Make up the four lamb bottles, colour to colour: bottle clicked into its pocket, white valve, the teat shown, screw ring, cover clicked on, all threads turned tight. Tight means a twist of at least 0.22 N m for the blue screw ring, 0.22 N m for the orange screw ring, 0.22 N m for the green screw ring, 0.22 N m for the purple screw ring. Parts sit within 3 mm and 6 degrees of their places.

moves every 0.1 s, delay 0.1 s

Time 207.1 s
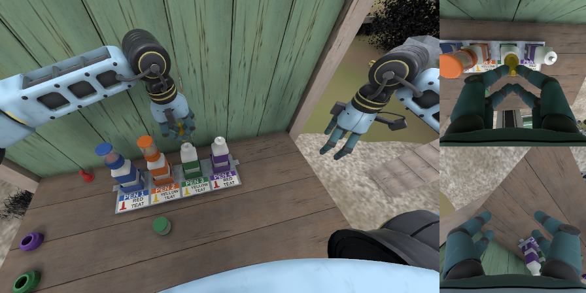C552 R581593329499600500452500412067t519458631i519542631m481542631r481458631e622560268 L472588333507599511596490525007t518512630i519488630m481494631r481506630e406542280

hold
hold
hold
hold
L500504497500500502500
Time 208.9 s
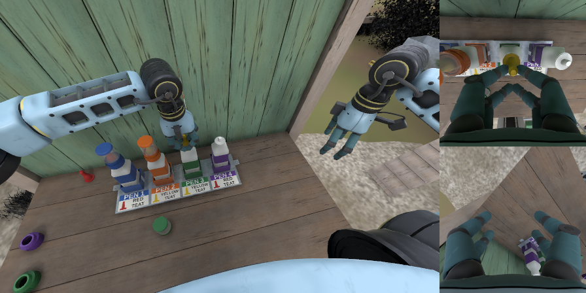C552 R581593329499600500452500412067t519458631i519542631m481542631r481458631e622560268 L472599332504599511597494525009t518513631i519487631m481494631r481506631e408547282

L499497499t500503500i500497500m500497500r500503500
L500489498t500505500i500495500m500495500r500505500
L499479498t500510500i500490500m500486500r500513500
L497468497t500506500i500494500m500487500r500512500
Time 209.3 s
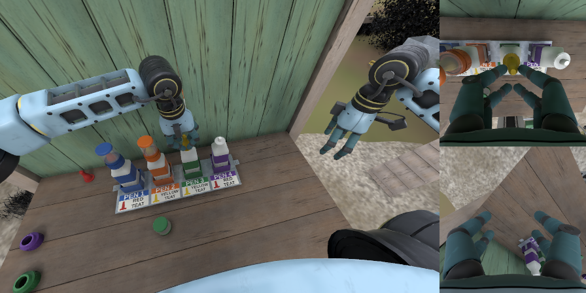C552 R581593329499600500452500412067t519458631i519542631m481542631r481458631e622560268 L472597332504599511597494525018t518517631i519483631m481490631r481510631e408546281

L492462496500499500500r500509500
L481462492500498500500r500505500
L469468487500496500500
L453477481500492500500e466490474
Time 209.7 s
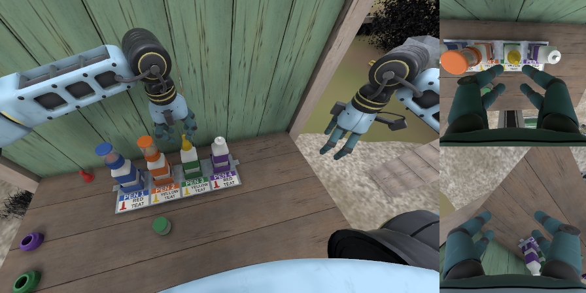C552 R581593329499600500452500412067t519458631i519542631m481542631r481458631e622560268 L469585330504599512596493527028t518522631i519478631m481479631r481521631e406541280

L441486477500489499500
L432494476500486499500
L428499477500485499500
L426502480500485500500
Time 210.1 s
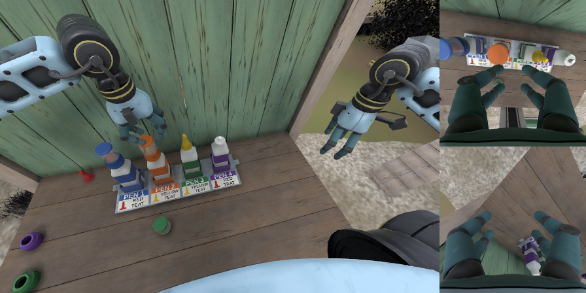C552 R581592329499600500452500412067t519458631i519542631m481542631r481458631e622560268 L450580324503599513592492538028t518522631i519478631m481478631r481522631e393539269

L425504484500484500500
L425505488500484500500
L424506492500484500500
L424509496500484500500
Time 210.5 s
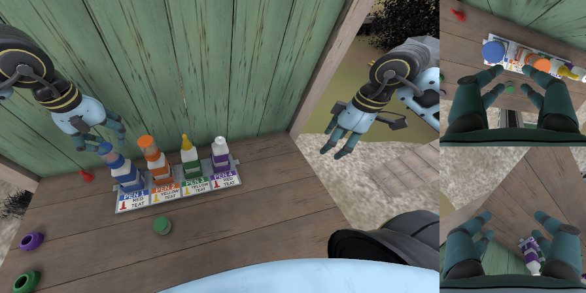C552 R581592329499600500452500412067t519458631i519542631m481542631r481458631e622560268 L425581319502599514583491554028t518522631i519478631m481478631r481522631e381542253

L424513500500484500500e487507467
L426519503500484500500e491506474
L429525506501484500500
L433533508501485500500
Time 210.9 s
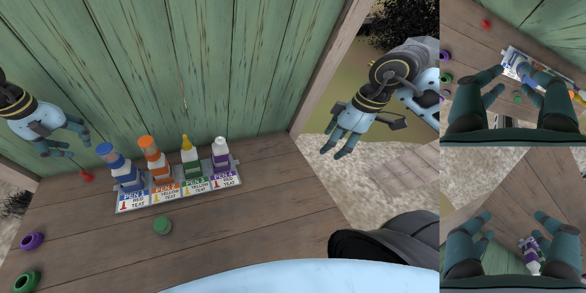C552 R581593329499600500452500412067t519458631i519542631m481542631r481458631e623560268 L401586319501599514572490569028t518522631i519478631m481478631r481522631e376545241

L438541509501485500500
L445550508501485501500
L454557507502485501500
L465561506502486501500
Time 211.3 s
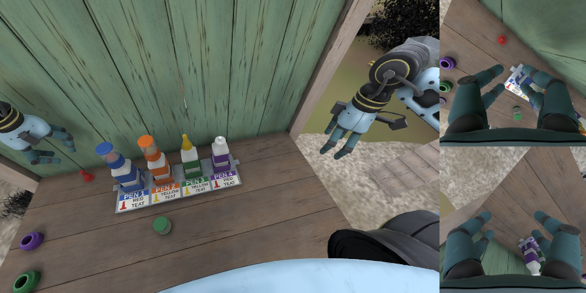C552 R581592329499600500452500412067t519458631i519542631m481542631r481458631e623560268 L381599322499599515559489580028t518522631i519478631m481478631r481522631e375549237

L475563504502488501500
L484559502501492501500
L491551500501495501500
L496540499
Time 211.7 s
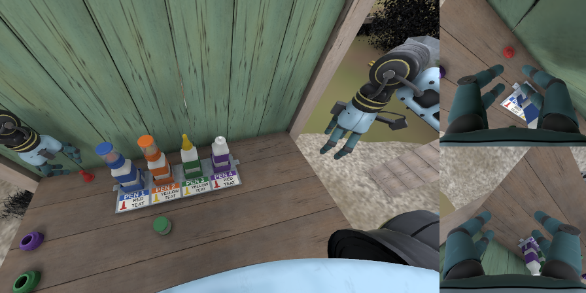C552 R581592329499600500452500412067t519458631i519542631m481542631r481458631e623560268 L372621323497599515548488587028t518522631i519478631m481478631r481522631e376555239

L499529499
L500517499
hold
hold
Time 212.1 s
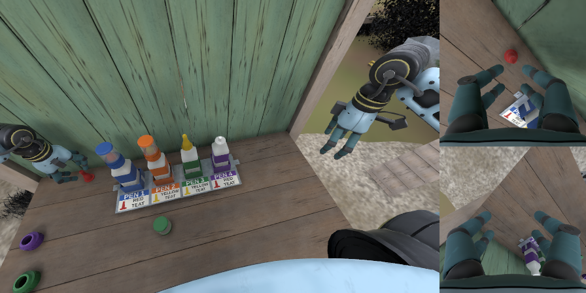C552 R581592329499600500452500412067t519458631i519542631m481542631r481458631e623560268 L371629323496599516547488587028t518522631i519478631m481478631r481522631e376557240

hold
hold
L500508501
L500517502500499500500e503502508
L499524503
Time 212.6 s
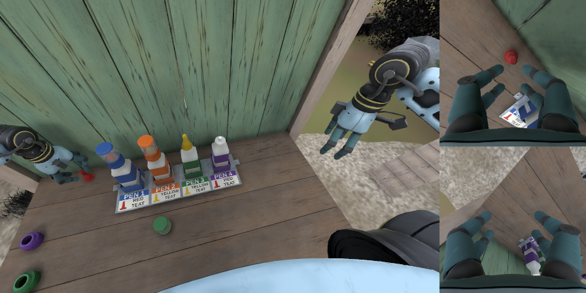C552 R581592329499600500452500412067t519458631i519542631m481542631r481458631e623560268 L371631324496599516547488587028t518522631i519478631m481478631r481522631e376558240

L499526504
L499523503
L500518502
hold
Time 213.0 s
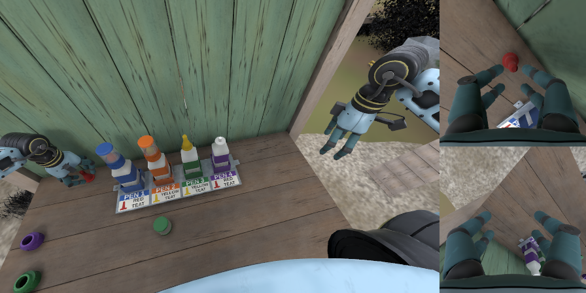C552 R581593329499600500452500412067t519458631i519542631m481542631r481458631e623560268 L371639325496599516546488588028t518522631i519478631m481478631r481522631e378560244

L500504500
hold
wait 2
L500500499t500495500i500505500m500505500r500495500
L500501499500501500500
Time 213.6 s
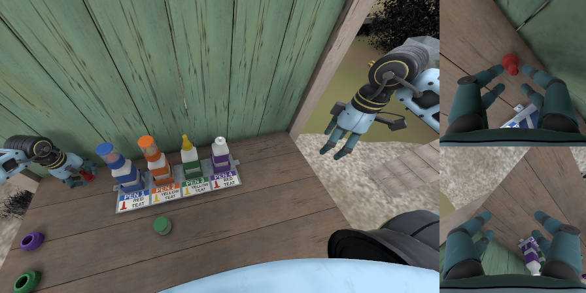C552 R581593329499600500452500412067t519458631i519542631m481542631r481458631e623560268 L371641325496599516546488588028t518522631i519478631m481478631r481522631e378561245

Lt500495500i500505500m500505500r500495500
Lt500495500i500505500m500505500r500495500
Lt500495500i500505500m500505500r500495500
Lt500495500i500505500m500505500r500495500
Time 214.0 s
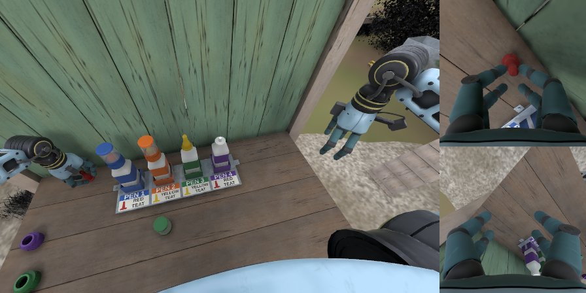C552 R581593329499600500452500412067t519458631i519542631m481542631r481458631e623560268 L371642325496599516547488587016t518516631i519484631m481484631r481516631e378561245

Lt500499500i500502500m500505500r500495500
Li500500499m500505500r500495500
Lm500505500r500495500
Lm500505500r500495500
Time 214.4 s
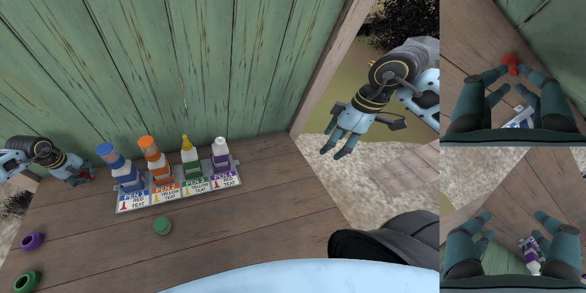C552 R581593329499600500452500412067t519458631i519542631m481542631r481458631e623560268 L371642325496599516547488587012t518514632i519485631m481490631r481511631e378561245

Lm500505500r500495500
Lt500497499i500503499m500502499r500498499
L501498499t500493497i500508497m500507496r500493496
L501496498t500493497i500510496m500509495r500492495
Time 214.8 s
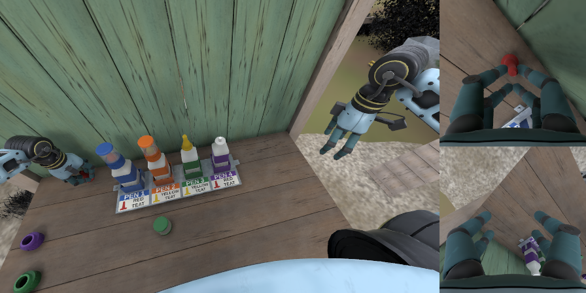C552 R581593329499600500452500412067t519458631i519542631m481542631r481458631e623560268 L371642325496599516547488587011t518513631i519485631m481493631r481507631e378561245

L502491495t500494498i500510497r500492496
L505486490
L512484479501501500500i500510497
L519484467
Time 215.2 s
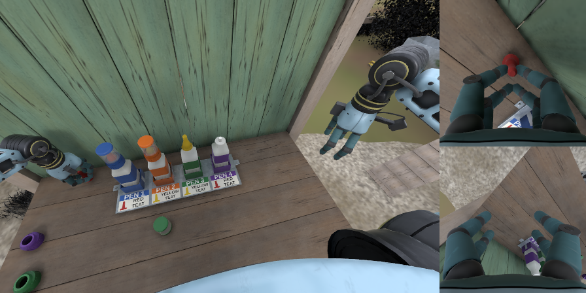C552 R581593329499600500452500412067t519458631i519542631m481542631r481458631e623560268 L372639324496599516547488587009t518511631i519486631m481494630r481506630e378560243

L529484454500503500500
L537485446500505500500
L544485442499507499500
L550485443499508499500
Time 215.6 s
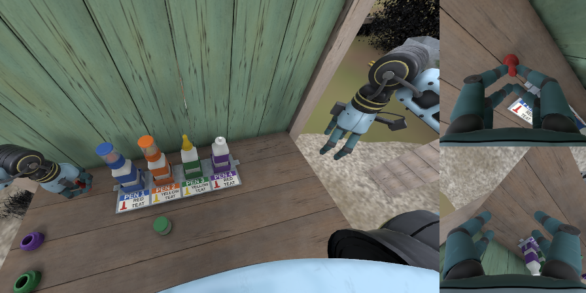C552 R581593329499600500452500412067t519458631i519542631m481542631r481458631e623560268 L382633309496598517551487585008t518511631i519487631m481494630r481506630e374557229

L556483448499509499500
L561482456499509499500
L565479467499509499500
L569478477499509499500
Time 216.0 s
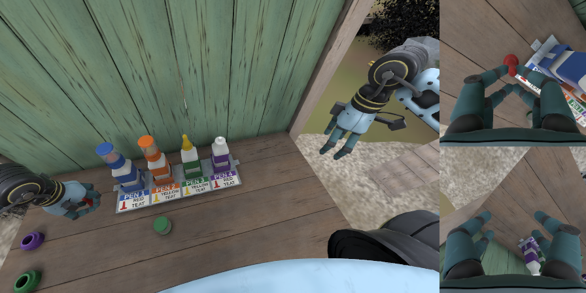C552 R581593329499600500452500412067t519458631i519542631m481542631r481458631e623560268 L401628293497598517559487580008t518511631i519487631m481494630r481506630e374554216

L571476487499509499500
L573474495499509499500e500503545
L573473500499510499500
L572473503499510500500
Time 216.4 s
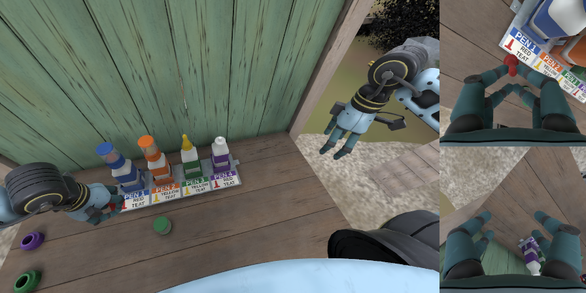C552 R581593329499600500452500412067t519458631i519542631m481542631r481458631e623559268 L425619290500599517567487574008t518511631i519487631m481494630r481506630e374555222

L572473504500510500500
L573473505500509499500
L572473505500509499500e535493577
L572473505500509499500e543491574
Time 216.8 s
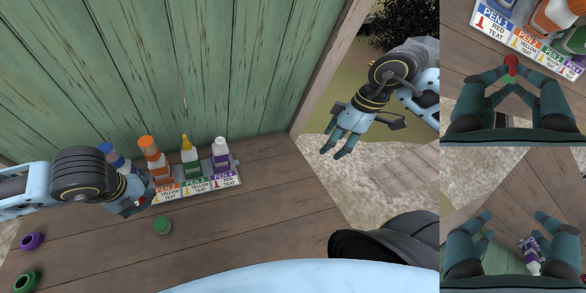C552 R581593329500600500452500412067t519458631i519542631m481542631r481458631e622559268 L449610292501599517574488566008t518511631i519487631m481494630r481506630e378555246

L572473506500509500500
L572473508500510499500
L570473514500510499500
L567473521500509499500
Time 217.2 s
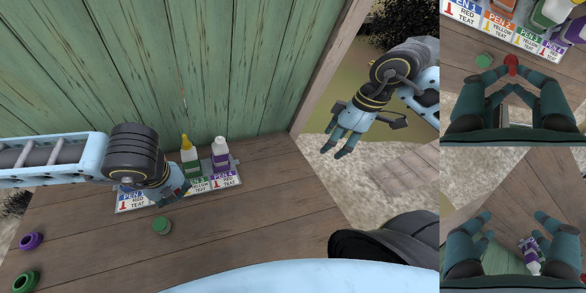C552 R581592329499600500452500412067t519458631i519542631m481542631r481458631e622559268 L473601295502599516581489557008t518511631i519487631m481494630r481506630e394551271

L561474532500509499500
L553476543500509499500
L541479556501509499500
L531483564501508498500
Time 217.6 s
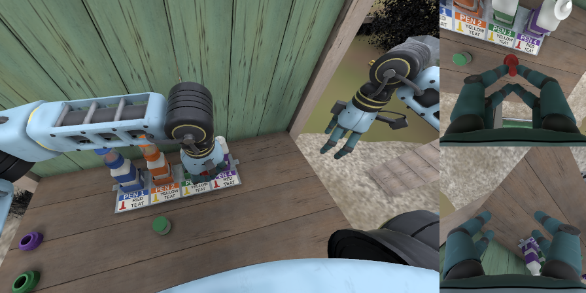C552 R581592329499600500452500412067t519458631i519542631m481542631r481458631e622559268 L493592307504599515587489549008t518511631i519487631m481494630r481506630e414546285

L520488566501507498500
L513492564502505499500
L507496556502503499500
L503500546502502499500
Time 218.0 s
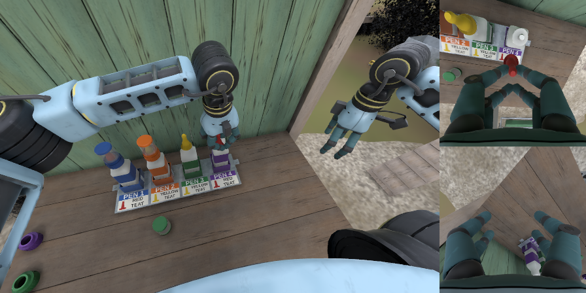C552 R581592329499600500452500412067t519458631i519542631m481542631r481458631e622559268 L501588328506599514590489542008t518511631i519487631m481494630r481506630e427544289

L500506531
L498511519
hold
L497505504
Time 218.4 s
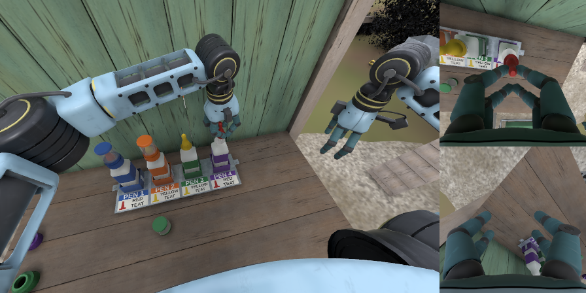C552 R581592329499600500452500412067t519458631i519542631m481542631r481458631e622559268 L501590338506599515591488540008t518511631i519487631m481494630r481506630e433545290

L498501501501500500500
hold
L499500499
hold
L499501500500500501500
L499504502498500504500
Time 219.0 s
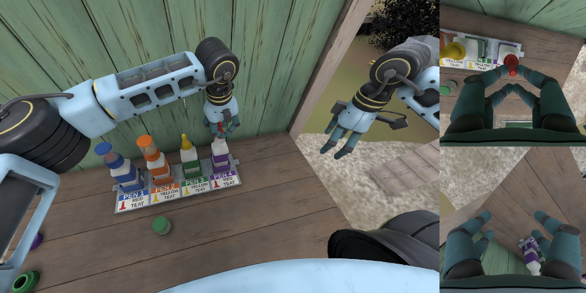C552 R581592329499600500452500412067t519458631i519542631m481542631r481458631e622559268 L501591339506599515591488540008t518511631i519487631m481494630r481506630e433546290

L499508502497500505500
L500511501
L499512499
L499511499
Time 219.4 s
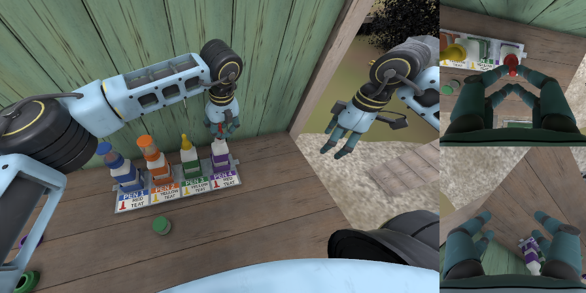C552 R581592329499600500452500412067t519458631i519542631m481542631r481458631e622559268 L501594340502599513591493541008t518511631i519487631m481494630r481506630e436546290

L498510498
L499509498
hold
L500504499
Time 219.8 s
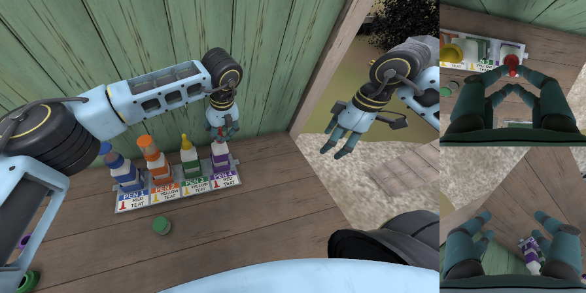C552 R581592329499600500452500412067t519458631i519542631m481542631r481458631e622559268 L501597340502599513591493541007t518511631i519487630m481494630r481506630e436547290

hold
hold
hold
Lt500497499i500507497m500506497r500494497
Lt500499500i500502499m500502499r500498499
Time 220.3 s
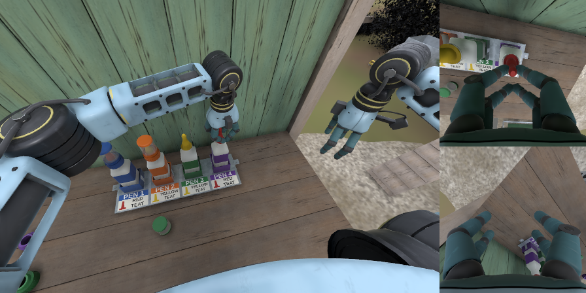C552 R581592329499600500452500412067t519458631i519542631m481542631r481458631e622559268 L501598340502599512591493541008t518511631i519487630m481494630r481506630e436548290

L499500499t500501500i500499500m500499500r500501500
Lt500503500i500497500m500497500r500503500
Lt500505500i500495500m500495500r500505500
Lt500517500i500483500m500480500r500519500
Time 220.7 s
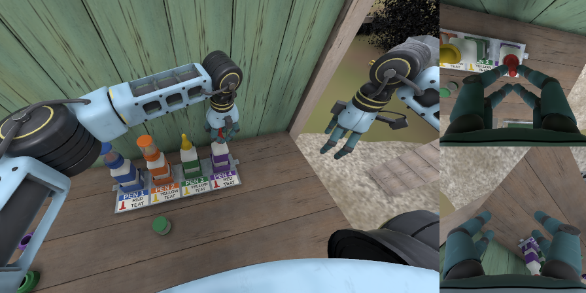C552 R581592329499600500452500412067t519458631i519542631m481542631r481458631e622559268 L501598340502599512591493541012t518514631i519485631m481492630r481509630e436548290

Lt500520500i500480500m500475500r500524500
Lt500515500i500486500r500520500
L499499498
Lm500495500r500505500
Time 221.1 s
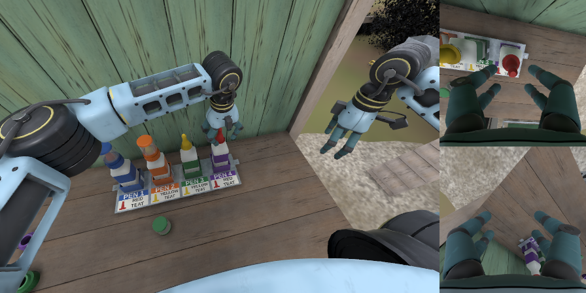C552 R581592329499600500452500412067t519458631i519542631m481542631r481458631e622559268 L501598340502599512591493541049t518533631i519467631m481469631r481531631e436548290

hold
hold
L499498499
L499488499
L499477498
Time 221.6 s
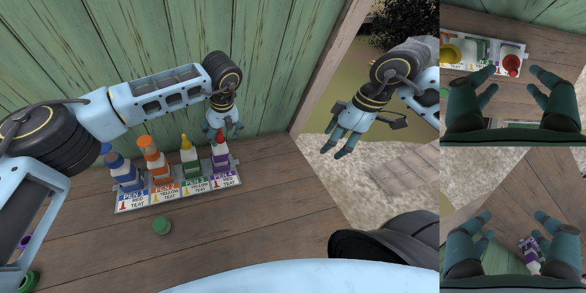C552 R581592329499600500452500412067t519458631i519542631m481542631r481458631e622559268 L501598340502599512591493541051t518534631i519466631m481466631r481534631e436548290

L497468496
L492466494
L482473487
L471484480
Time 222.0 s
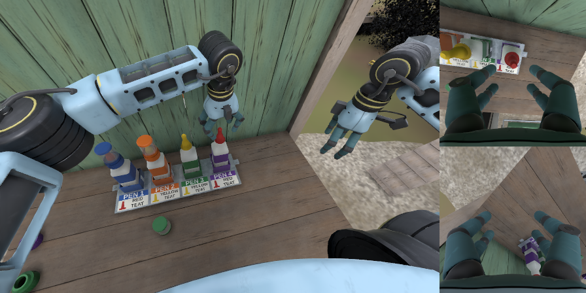C552 R581592329499600500452500412067t519458631i519542631m481542631r481458631e622559268 L499588339502599513591493541051t518534631i519466631m481466631r481534631e435544290

L458497471499499500500
L447508464497498500500
L440516460495498501500
L437520458495497501500
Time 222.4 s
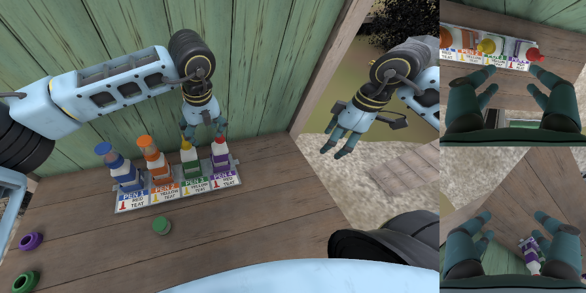C552 R581592329499600500452500412067t519458631i519542631m481542631r481458631e622559268 L486587330502599512591493542051t518534631i519466631m481466631r481534631e421543287

L436521457495497501500
L436522456495497501500
L436522456494497501500
L436522456494497501500
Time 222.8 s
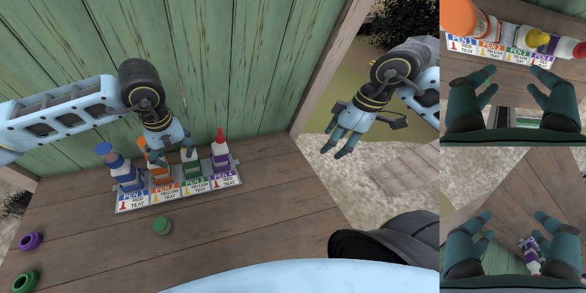C552 R581592329499600500452500412067t519458631i519542631m481542631r481458631e622559268 L465594316501600508589495545051t518534631i519466631m481466631r481534631e400548276

L436522456494497501500
L436522455494498501500
L437522455496498501500
L437522455497498501500e468502427
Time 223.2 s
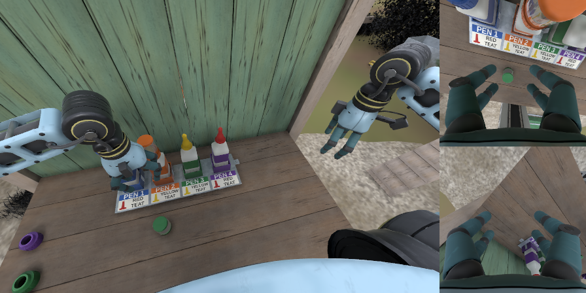C552 R581592329499600500452500412067t519458631i519542631m481542631r481458631e622559268 L444601301501600502588498548051t518534631i519466631m481466631r481534631e384552258

L436522455498497501500e474499419
L436522456499497501500e482496416
L436522455499497501500
L437522456499497501500
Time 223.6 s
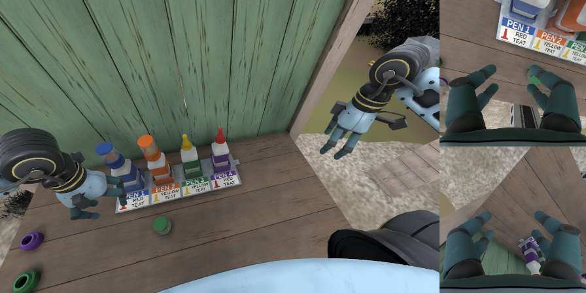C552 R581593329499600500452500412067t519458631i519542631m481542631r481458631e623560268 L421610285501600501586499551051t518534631i519466631m481466631r481534631e373552224

L437522456
L437522456499498501500
L437522455500498501500
L437521456500497501500
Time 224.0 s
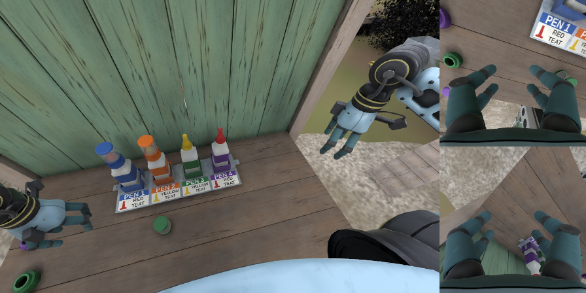C552 R581592329499600500452500412067t519458631i519542631m481542631r481458631e623559268 L402617272501600500585499553051t518534631i519466631m481466631r481534631e376550204

L437521456500497501500
L437520457499497501500e521489462
L440520458e518492471
L445519462e514496479
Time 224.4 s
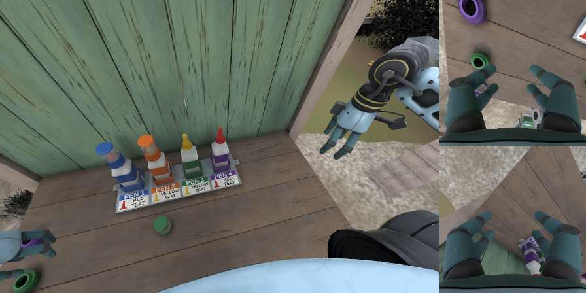C552 R581593329499600500452500412067t519458631i519542631m481542631r481458631e622559269 L381624258501600500583499556051t518534631i519466631m481466631r481534631e384545186

L455520468500499501500e509498487
L465521475
L478521485
L489520492
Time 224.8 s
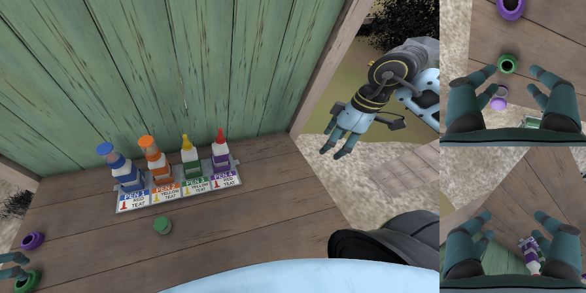C552 R581593329499600500452500412067t519458631i519542631m481542631r481458631e623560269 L367632247501600500582499557051t518534631i519466631m481466631r481534631e388545181

L496514497
hold
L501502499
hold
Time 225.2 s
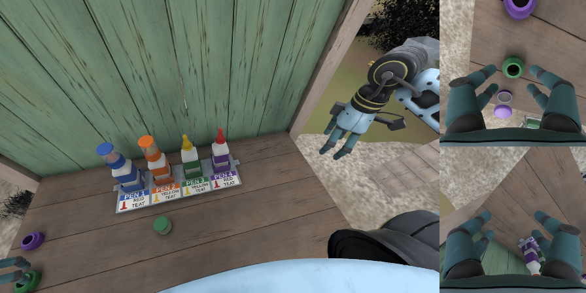C552 R581593329499600500452500412067t519458631i519542631m481542631r481458631e623559268 L365636246500600500582500557051t518534631i519466631m481466631r481534631e387545182

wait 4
L501500500
hold
hold
hold
L500507500
L500515500
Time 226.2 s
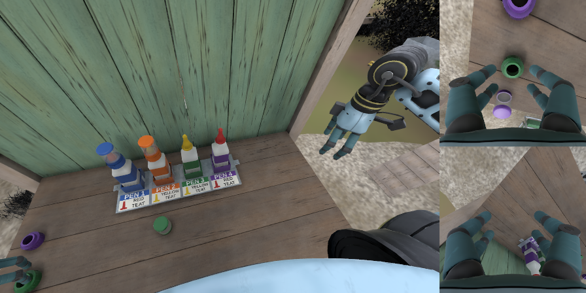C552 R581593329499600500452500412067t519458631i519542631m481542631r481458631e623559269 L365636246500600500582500557051t518534631i519466631m481466631r481534631e387545182

L500524500
L500527499
L501525499
L501520499
